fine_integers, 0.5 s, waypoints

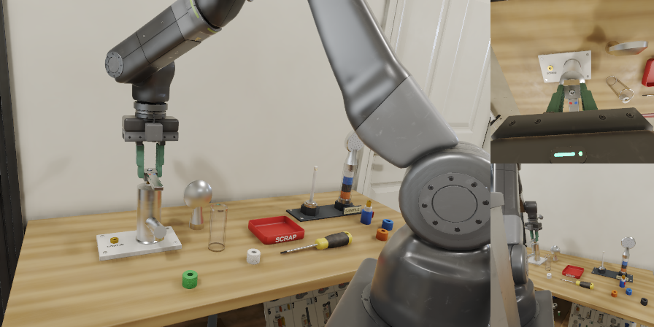R 639 -45 175, 0 0 -100, -55 -83 0, 28. Base. Camera 91 495 415, 48 -84 -26, -85 -51 8
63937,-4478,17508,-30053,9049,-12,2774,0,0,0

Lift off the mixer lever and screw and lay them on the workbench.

63809,-3443,20813,-30093,9051,-212,0,-8,1,2
